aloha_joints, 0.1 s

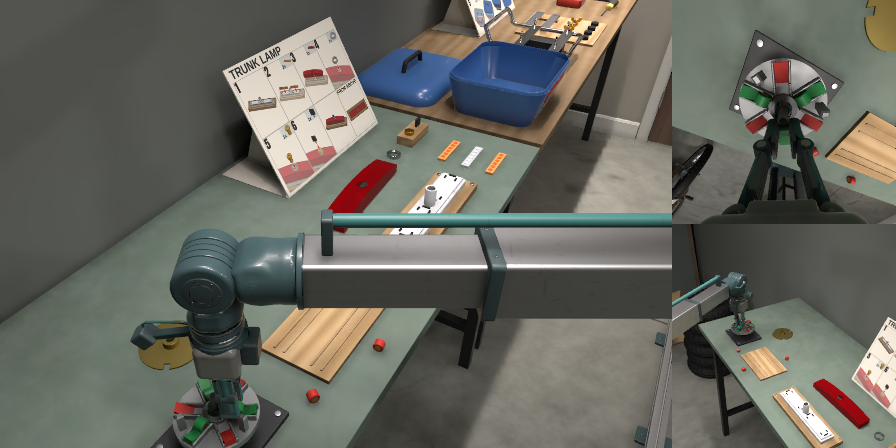R joints -14 90 201 173 0 -90 1, 858 206 76, 0 0 -100, 22 -97 0, 13. Torso joints 657. Base. Camera 607 626 721, 20 -78 -60, -97 -25 0
[-0.249, 1.567, 0.201, 0.173, 0.001, -1.566, 0.024, 0.13, 0.657, 0.000, 0.000, 0.000]

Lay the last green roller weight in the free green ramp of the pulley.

[-0.249, 1.567, 0.201, 0.173, 0.001, -1.566, 0.024, 0.28, 0.657, 0.000, 0.000, 0.000]
